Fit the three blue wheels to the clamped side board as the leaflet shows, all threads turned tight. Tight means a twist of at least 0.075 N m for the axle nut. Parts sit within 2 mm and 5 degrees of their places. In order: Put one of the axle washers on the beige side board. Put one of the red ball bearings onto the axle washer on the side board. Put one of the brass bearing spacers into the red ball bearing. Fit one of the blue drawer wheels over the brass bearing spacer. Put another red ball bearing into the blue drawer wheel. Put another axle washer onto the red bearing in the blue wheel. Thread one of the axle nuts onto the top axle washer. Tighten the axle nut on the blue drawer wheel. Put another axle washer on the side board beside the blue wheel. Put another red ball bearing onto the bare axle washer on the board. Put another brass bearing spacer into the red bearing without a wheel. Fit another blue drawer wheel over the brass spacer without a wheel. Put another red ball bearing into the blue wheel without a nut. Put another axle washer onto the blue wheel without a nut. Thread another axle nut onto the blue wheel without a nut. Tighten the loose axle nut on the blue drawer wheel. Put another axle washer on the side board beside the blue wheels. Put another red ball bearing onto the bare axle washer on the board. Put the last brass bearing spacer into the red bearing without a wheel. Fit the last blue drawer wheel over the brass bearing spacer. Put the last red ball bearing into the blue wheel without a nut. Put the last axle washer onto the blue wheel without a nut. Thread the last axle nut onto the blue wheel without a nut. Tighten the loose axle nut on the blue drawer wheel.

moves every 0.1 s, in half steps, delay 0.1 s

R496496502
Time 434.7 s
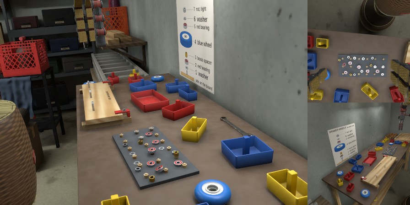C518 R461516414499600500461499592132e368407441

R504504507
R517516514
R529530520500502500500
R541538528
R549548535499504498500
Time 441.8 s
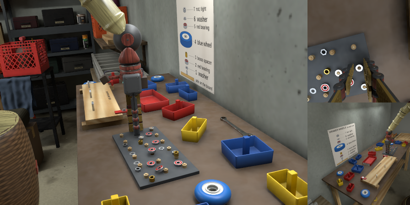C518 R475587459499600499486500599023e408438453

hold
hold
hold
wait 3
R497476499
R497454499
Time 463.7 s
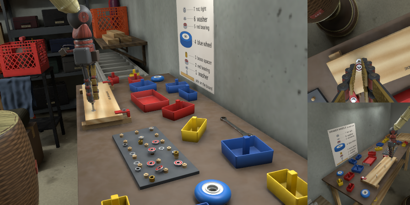C518 R433571501499600499511501599013e373424463

R498536496
R498540496
R498542496501500502500
R498542496
R495540496
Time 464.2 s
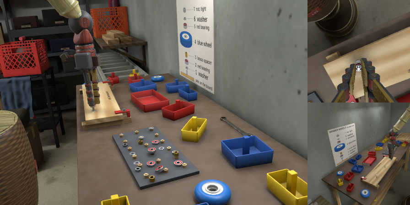C518 R433576501499600499511501599012e377426466

R495538496
hold
hold
R495504496
R495480496500498500505
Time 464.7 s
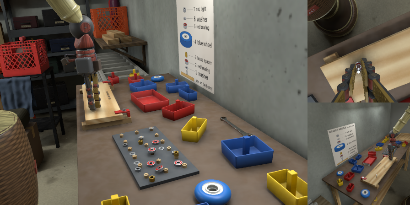C518 R433579501499600500511501599013e379427467

R498448492500486500500
R505420484502470499500
R525426459500452500500
R547448435500440500500
R562472422500436500500
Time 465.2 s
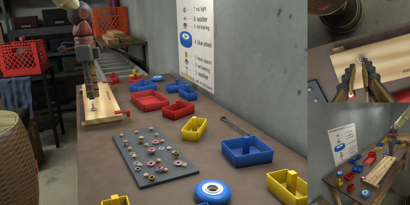C518 R435566497500600500490500599017e371423460

R567486418498434501500
R564492417498434501500
R564494417499434498500
R563496415499434498500
R563498415497434499500
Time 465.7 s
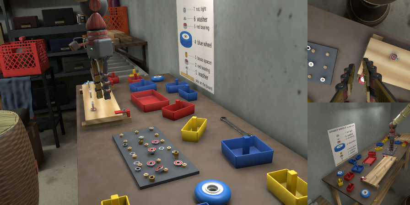C518 R452562476498600501435498576018e377423455

R565500414497434499500
R566502416498434496500
R564508417499434498500
R560518419499436498500
R555538426497436499500
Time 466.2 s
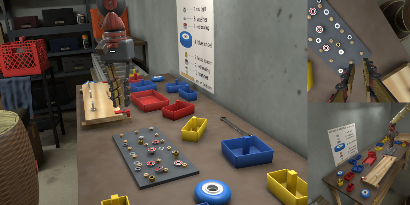C518 R468563455498600501403498526018e389427449

R547554435496436497500
R531564458499442498500
R515564478499452498500
R502552492499470498500
R499534498498484496500
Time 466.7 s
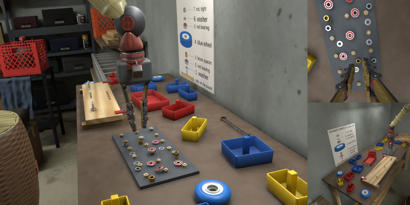C518 R479577440498600501404498473018e404435444

R498516501
R496504502
hold
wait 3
R497496504
hold
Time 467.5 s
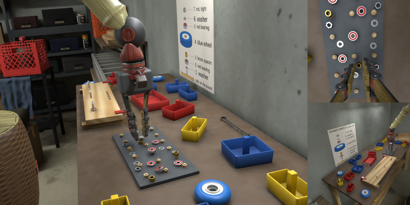C518 R479582440499600500406499466018e406437444

hold
hold
R496506500
R496512500
R496516502
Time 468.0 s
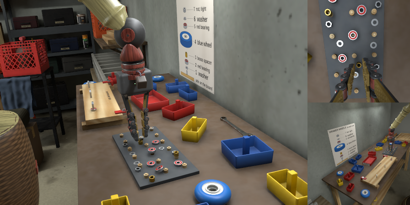C518 R479583441499600500406499466018e407437444

R498516501
R496514502
R497508499500500500500
hold
hold
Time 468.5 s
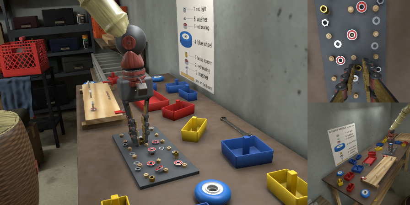C518 R479587441499600500406499466018e409440444

R496498502
hold
hold
R498496501
R498496501500500500490
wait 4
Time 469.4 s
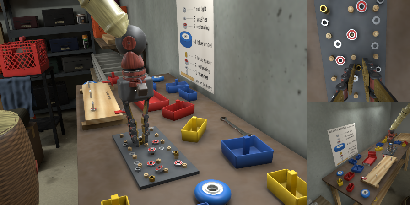C518 R479587441499600500406499466014e409440444

hold
hold
R497496499500500500497
hold
hold
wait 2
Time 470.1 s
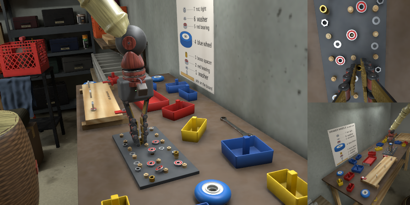C518 R479587441499600500406499466010e409440444

hold
R498476501
R496450502
R492424507
R485414518500502500500
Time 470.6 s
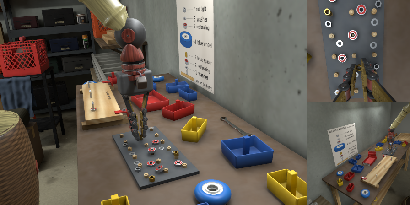C518 R479581441499600500406499466010e407437444

R470414537500504500500
R454428557
R442450573500504500500
R437470580
R432484583501504502500
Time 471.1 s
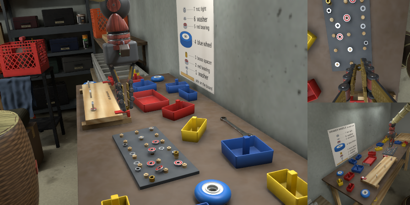C518 R468563454500600499405500469010e390427449

R433492585501504502500
R433498585501504502500
R433498585
R432498583503502501500
R432500583503504501500
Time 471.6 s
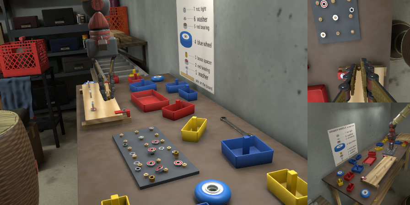C518 R451562477500600499404499472010e377423455

R432504583
R435508581501504502500
R443516570
R456524556504502503500
R472528532504502503500
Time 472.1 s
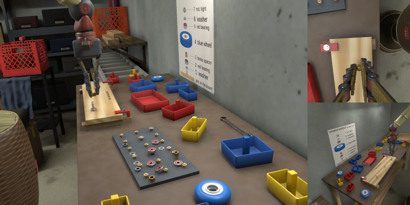C518 R435565498500600498403499475010e370423460

R486528512
R496518500
R499504498
hold
hold
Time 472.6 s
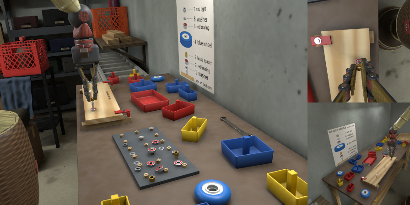C518 R433570501499600499403499476010e373424463

hold
hold
R500498496
hold
R500498496
hold
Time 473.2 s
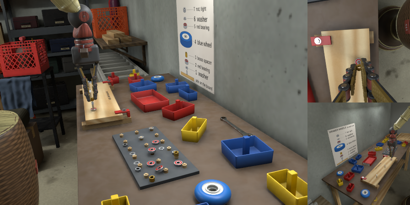C518 R433570501499600499403499476010e373424463

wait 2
R498498496
R498500496
hold
R499500498
R499502498
R499504498
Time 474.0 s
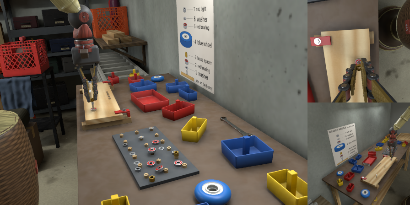C518 R433571501499600499403499476010e373424463

R499502498
R498500496
hold
hold
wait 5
R498510496
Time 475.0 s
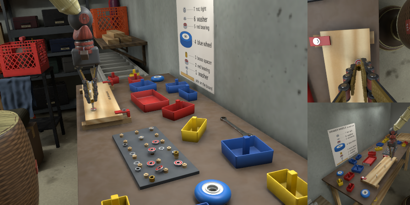C518 R433572501499600499403499476010e374425463

R498522496
R498528496
R496522497
R496512497
hold
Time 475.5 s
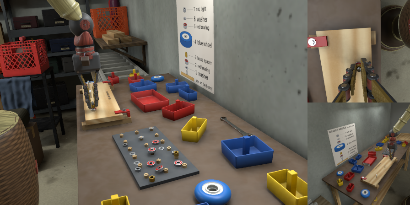C518 R433577501499600499403499476010e377427465

hold
hold
R498498496500500500507
hold
hold
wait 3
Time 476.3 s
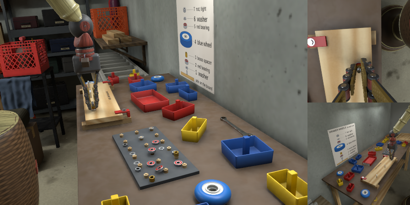C518 R433578501499600499403499476012e377427466

R499496498
hold
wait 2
R499474498
R502452495500502500540
R513436477500512500540
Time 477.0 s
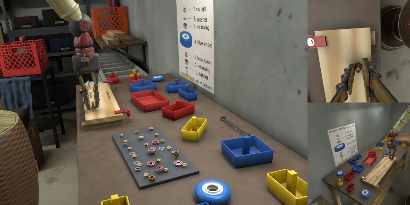C518 R433576501499600499403499476017e376426465

R526436456500520500540
R545450436500524500540
R557470421500526500540
R563486411498528501540
R563492408498528501540
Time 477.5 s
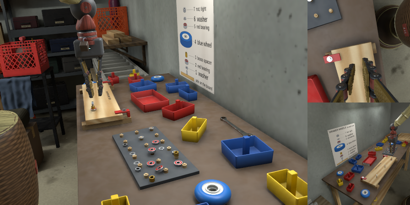C518 R441563489499600500400499492017e371422457

R563496408497528499540
R562498409499528498540
R562500409499526498540
R563498408497526499540
R562498409497528499540
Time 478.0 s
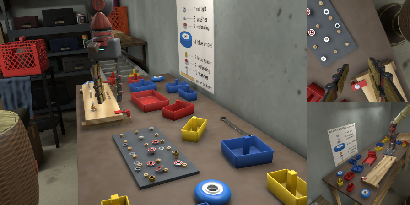C518 R458562465499600501402498518050e380424452

R562498409497528499500
R562498409497528499500
R564498410497526499500
R563500411497526499500
R563500411498528496500
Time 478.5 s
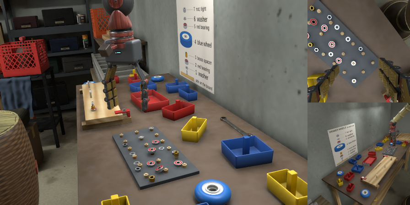C518 R474562441498600501409498542090e393428445

R563498411498528496500
R563498411497528499500
R561500412497526499500
R561500412497526499500
R561496412499528498500
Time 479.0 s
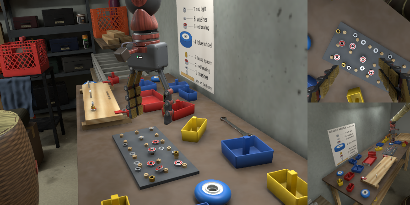C518 R491562417498600501422498563090e406436435

R561496412499528498500
R561498412496526497500
R560502414496526497500
R561508416499526498500
R558516418499526498500
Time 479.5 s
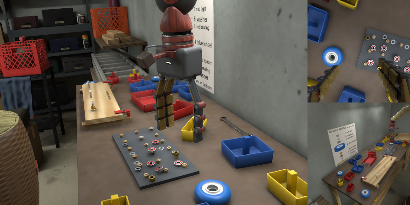C518 R508563393498600501440498580090e419447423

R546530431499524498500
R534536449498520496500
R517536472497514499500
R506528490497508499500
R498516501499504498500
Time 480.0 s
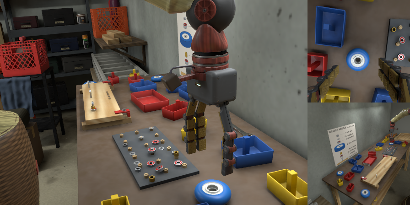C518 R519571377498600501458498591090e430461413

hold
hold
hold
hold
hold
R497496504
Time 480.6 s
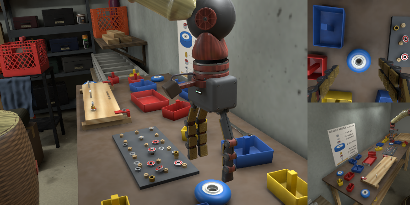C518 R519574377499600501459499591090e430462413

R497496506
hold
hold
hold
R498512501
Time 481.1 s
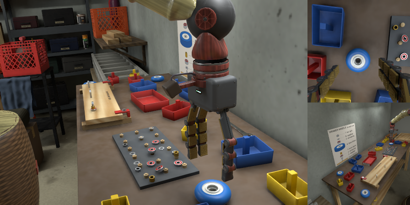C518 R519574377499600501459499591090e430462413

R500528500
R497544499
R497546499
R498544501
R498536501
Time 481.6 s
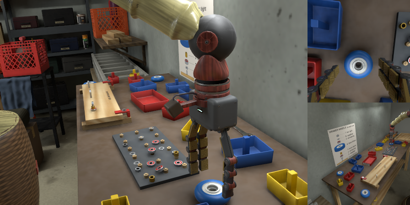C518 R520584377498600501459498591090e433466412

R498526501
R496518502
R496506502
hold
hold
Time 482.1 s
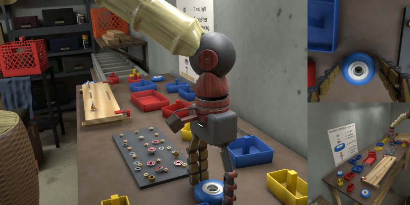C518 R520590377499600501459499591090e435470411

hold
hold
R498496501500500500471
hold
hold
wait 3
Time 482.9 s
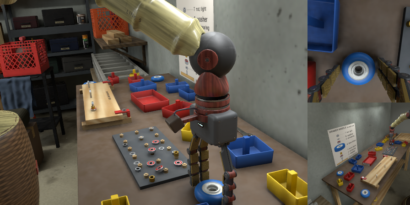C518 R520590377499600501459499591083e435470411

hold
hold
hold
hold
hold
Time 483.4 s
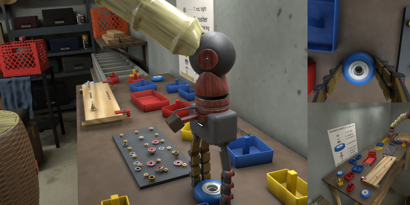C518 R520590377499600501459499591073e435470411

hold
R497474499
R497450499
R498420501
R494406506
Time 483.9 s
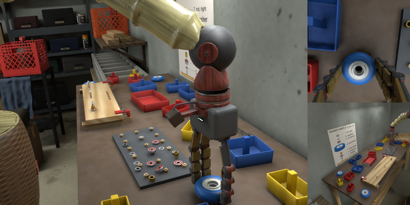C518 R520585377499600501459499591073e433467412

R488396516
R474404532
R457428555
R443452575
R435474589
